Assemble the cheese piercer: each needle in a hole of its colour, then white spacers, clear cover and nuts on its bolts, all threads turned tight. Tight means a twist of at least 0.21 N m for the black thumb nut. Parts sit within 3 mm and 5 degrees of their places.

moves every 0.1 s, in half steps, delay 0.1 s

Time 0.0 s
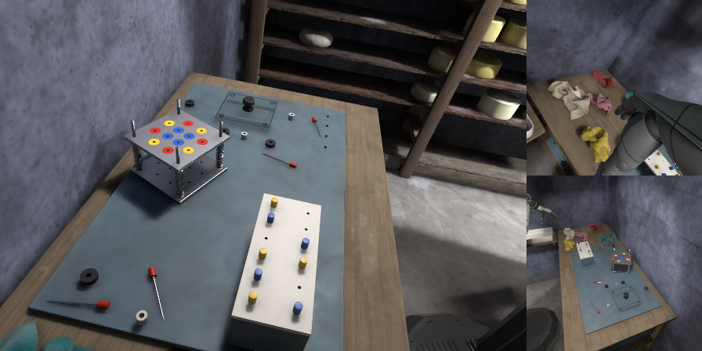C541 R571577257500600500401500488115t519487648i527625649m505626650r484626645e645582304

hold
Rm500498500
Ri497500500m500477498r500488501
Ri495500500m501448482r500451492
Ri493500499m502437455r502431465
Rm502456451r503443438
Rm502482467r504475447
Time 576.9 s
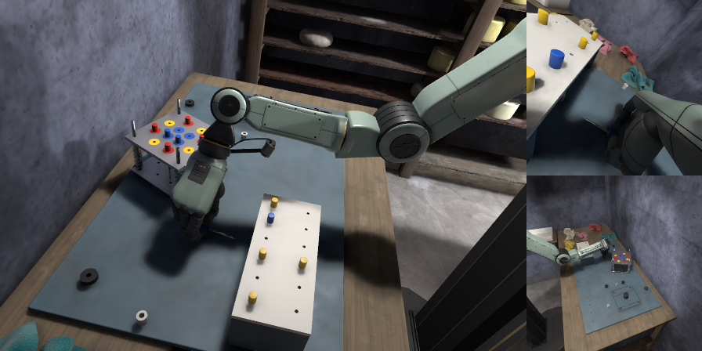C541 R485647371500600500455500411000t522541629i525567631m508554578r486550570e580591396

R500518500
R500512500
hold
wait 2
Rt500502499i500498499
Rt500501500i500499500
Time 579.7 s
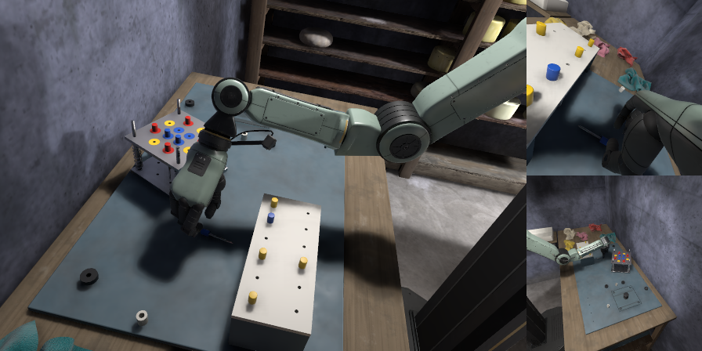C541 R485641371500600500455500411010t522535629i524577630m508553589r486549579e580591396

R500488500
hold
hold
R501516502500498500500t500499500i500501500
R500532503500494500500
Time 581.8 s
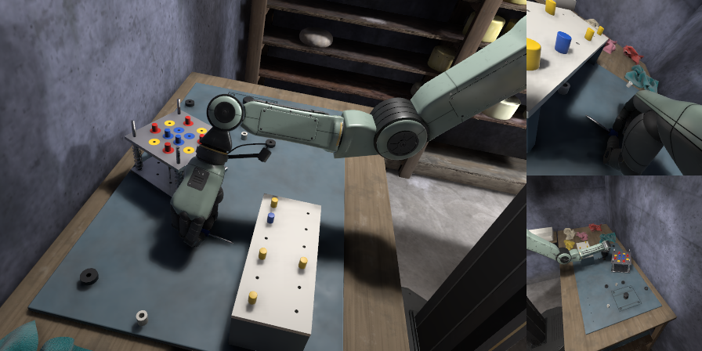C541 R485651372500600500459500409002t522540629i525570631m508553589r486549579e578590396

Rt500504500i500498500
Rt500500499i500499499
Rt500502498i500497498m500500497r500500498
Rm500499496r500500496
R500490500t501504499i501496499m500500496
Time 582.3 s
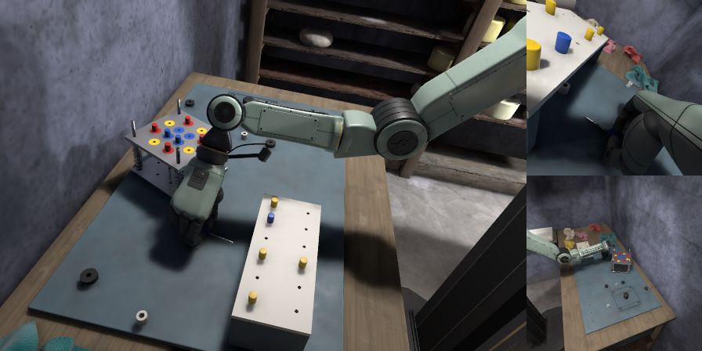C541 R485651372500600500459500409001t522540628i524568630m508553588r486549578e578590396

R500480500m500500496r500500497
R500474500m500500496r500500497
R503474500t500504499i500496498m500500496r500500497
R500466500m500500496r500501497
R502464499500504500500
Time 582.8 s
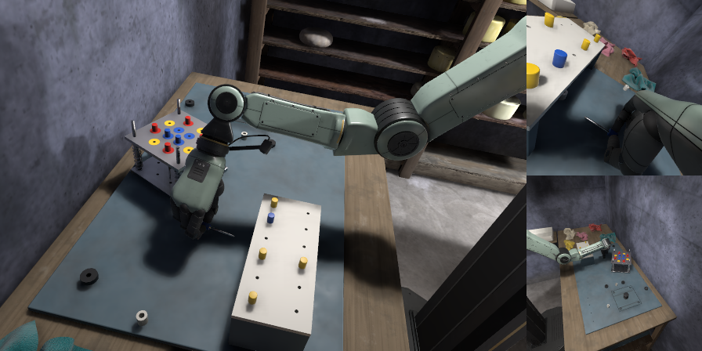C541 R485645372500600500459500409000t522541629i524567631m508552581r486549573e578590396

R500488497500506500500i501496498m500501497r500501497
R502520496499506498500
R500532497
R500532500500502500500
R498528501
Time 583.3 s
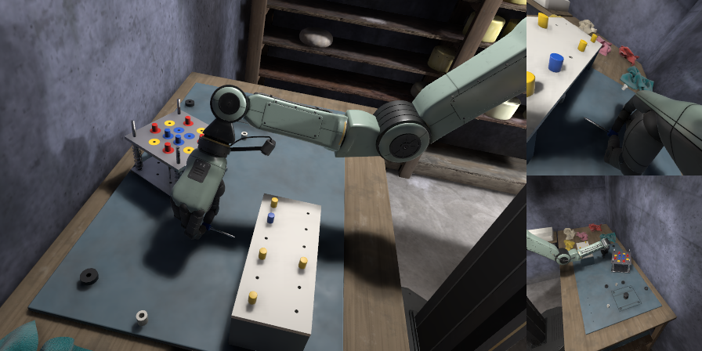C541 R485647371500600500455500411000t522541629i525567631m508553578r486550569e579591396

R500524500
R500512500
hold
hold
Rt501503499i501497499r500501500
Rt500501500i500499500r500501500
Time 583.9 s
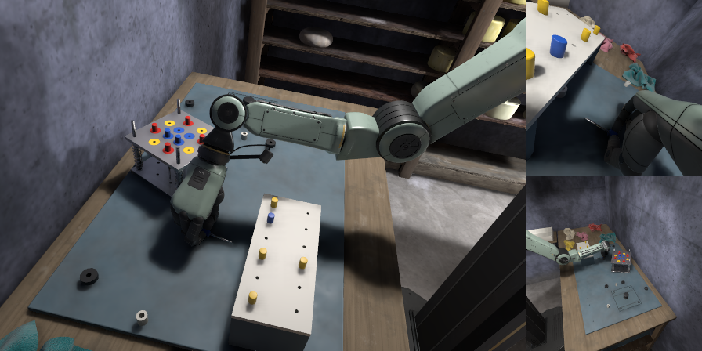C541 R485651371500600500455500411000t522541629i525567631m508553578r486550569e580591396

Rt500499500i500501500r500499500
Rr500499500
Ri500501499
Rt500499500
Rt500496500i499503500
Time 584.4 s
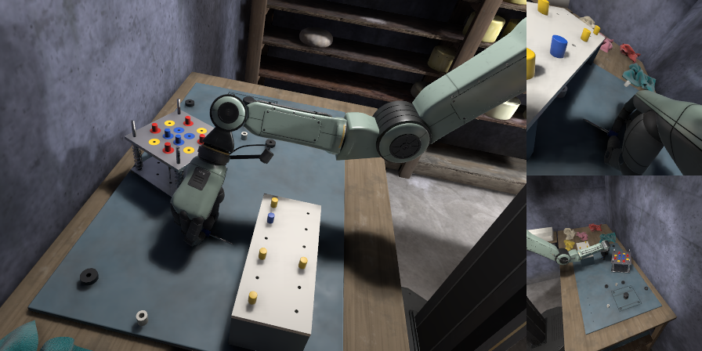C541 R485651371500600500455500411002t522540629i525569631m508553578r486550569e580591396

Rt500493500i499508500m500499504r500499503
Rt500495500m500499507r500499506
Rt500499500m500500507r500499507
Rm500500507r500500506
Rr500500504
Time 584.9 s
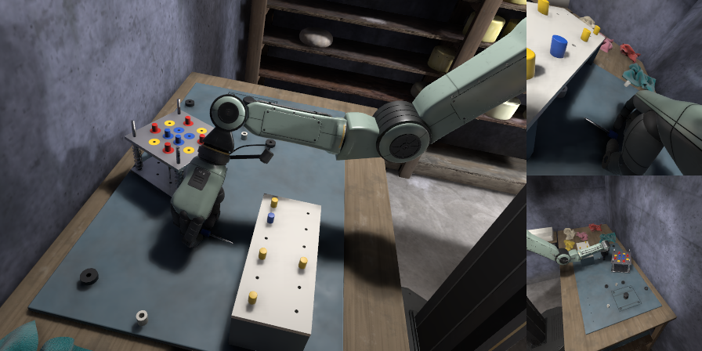C541 R485651371500600500455500411011t522534629i524577631m508552584r486549575e580591396

Rm500500503
Rr500500501
Rr500500501
hold
R500496500m500500501
R500484500
R500472500
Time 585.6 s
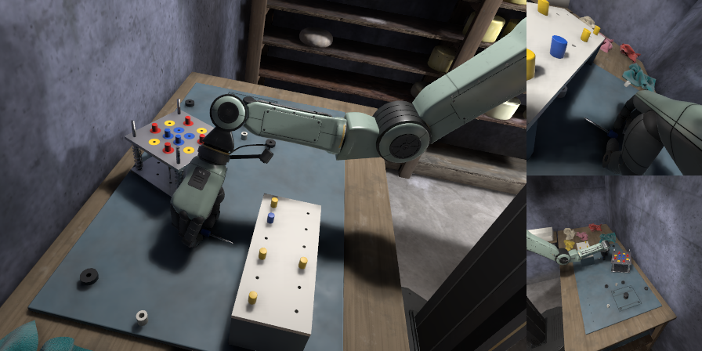C541 R485650371500600500455500411011t522535629i524577631m508553589r486549580e580591396

R500460500
R500452500
R500456500
R500466500
R500480500
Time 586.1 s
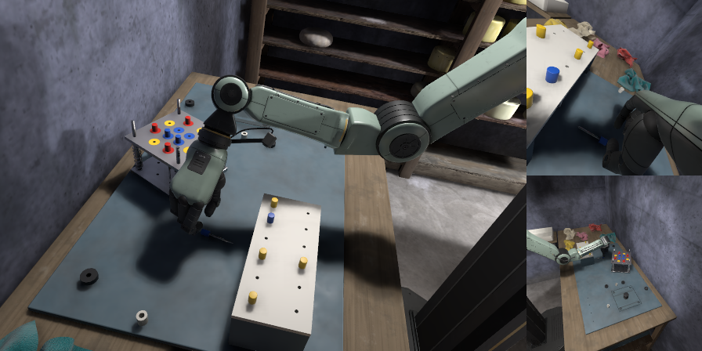C541 R485640371500600500455500411011t522535629i524577631m508553590r486549580e579591396

hold
hold
R501516502500498500500i499501500
R501532502500496500500
R501540502500494500500
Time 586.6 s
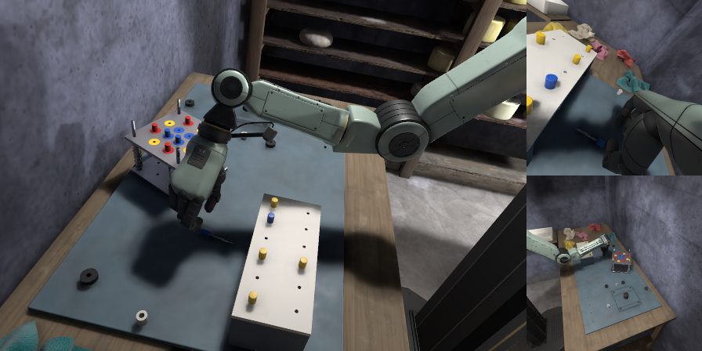C541 R485638372500600500456500410011t522535629i524577631m508553590r486549580e579591396

R498540501500494500500
R500538500500496500500
R500532500
R501524502
R501516502
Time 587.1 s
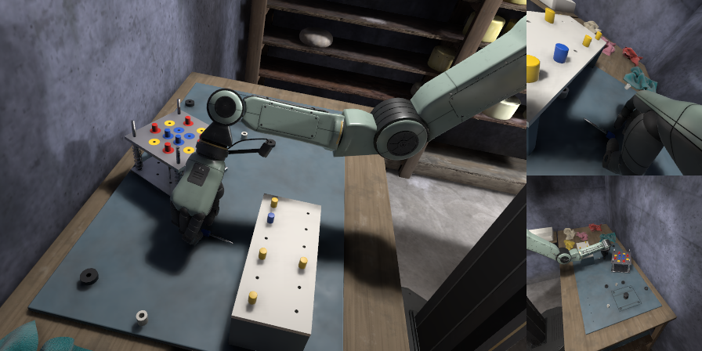C541 R485649372501600500459500409011t522535629i523578631m508553590r486549580e578590396

R500508500
hold
R500500500
hold
Rt500502500i500498500
Rt501505500i501495500
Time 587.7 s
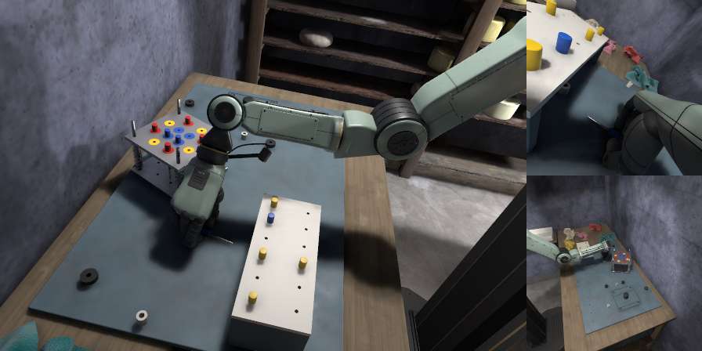C541 R485651372500600500459500409011t522535629i523578631m508553590r486549580e578590396

Ri501495500
Rt500503500i501495500
Ri501495500
Ri500495500
Rt500502500i500495500
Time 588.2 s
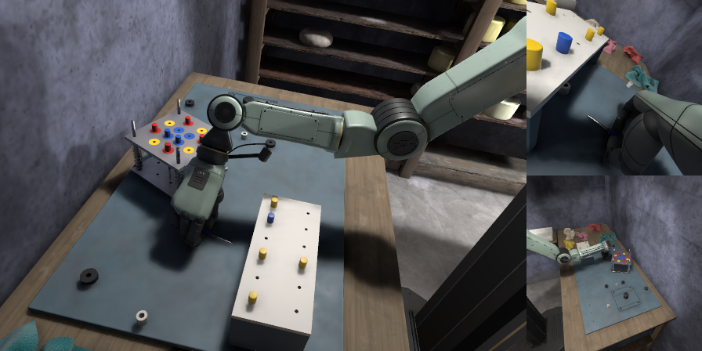C541 R485651372500600500459500409002t522540629i525570631m508553590r486549580e578590396

Rt500500499i500500499
Rt500501499i500498499m500500499r500500499
Rt501503498i501497498m500499496r500500496
R500498500
R500490500t501504499i501496499m500500496r500500496
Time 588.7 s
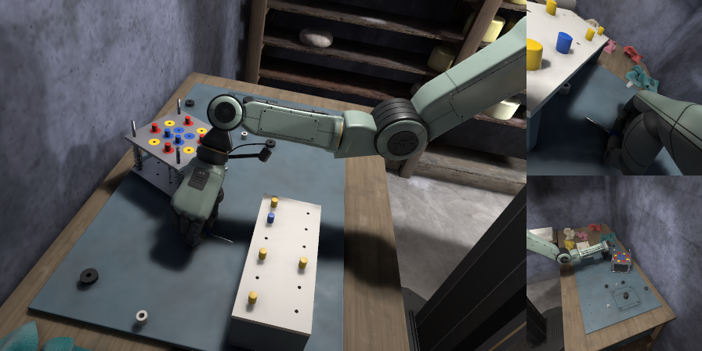C541 R485651372500600500459500409000t522540628i525568630m508552587r486549577e578590396

R500480500t500504499m500500496r500500497
R500476500m500500496r500500497
R502474499m500500496r500501497
R502466499500502500500m500500496r500501497
R502464499500504500500
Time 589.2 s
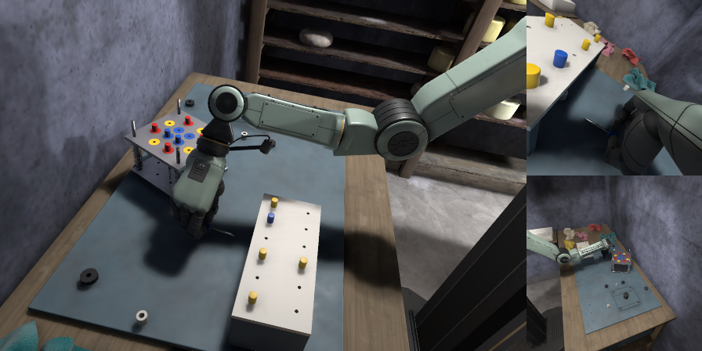C541 R485645372500600500459500409000t522541629i525568631m508552581r486549572e578590396

R499488498500506500500m500501498r500501498
R499520498500506500500
R499534498
R499532498500502500500
R500526500
